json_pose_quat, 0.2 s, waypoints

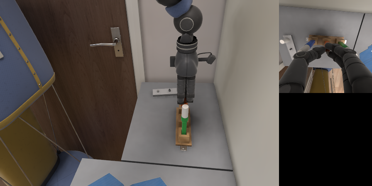R 769 96 142, 1 0 -100, 15 -99 1, 0, tips 0 -11 176, 15 7 176, -15 17 179. Camera 821 -468 590, -29 74 -60, 95 30 -9
{"arm": {"position": [0.769, 0.096, 0.142], "rotation": [0.003, 0.997, 0.073, 0.006], "gripper": 0.000, "thumb": [0.000, -0.011, 0.176], "index": [0.015, 0.007, 0.176], "middle": [-0.015, 0.017, 0.179]}}

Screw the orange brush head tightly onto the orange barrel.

{"arm": {"position": [0.771, 0.095, 0.140], "rotation": [0.000, 0.986, -0.165, 0.007], "thumb": [0.000, -0.003, 0.173], "index": [0.015, 0.005, 0.176], "middle": [-0.015, 0.005, 0.175]}}
